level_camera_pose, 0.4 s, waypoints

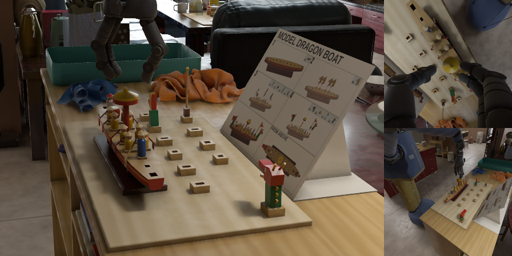R -122 304 1242, -2 100 1, -94 -2 34, 52, tips 0 -38 176, 15 36 178, -15 37 178. Camera 525, 1 32 95, 100 -2 0
R470576561498600501406498534052t500500500i500500500m500500500

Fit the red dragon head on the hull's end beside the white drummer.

R499575538497600499400497508052
